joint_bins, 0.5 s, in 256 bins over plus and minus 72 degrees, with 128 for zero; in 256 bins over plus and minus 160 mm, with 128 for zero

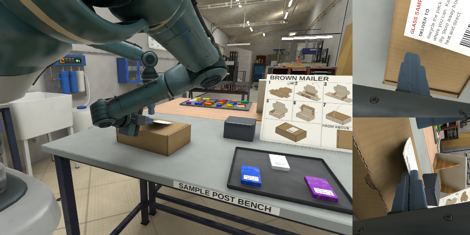R joints 71 5 -119 102 -1 -102 31, 470 11 964, 95 -7 -32, 31 -4 95, 0. L joints 94 10 -116 62 104 -69 -46, 565 65 975, 3 0 -100, -100 9 -3, 0. Torso joints 495. Base. Camera -108 -389 1157, 87 43 -25, 45 -89 0

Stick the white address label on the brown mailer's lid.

126 127 127 127 127 128 129 0 126 121 130 123 127 127 131 0 128 128 128 128
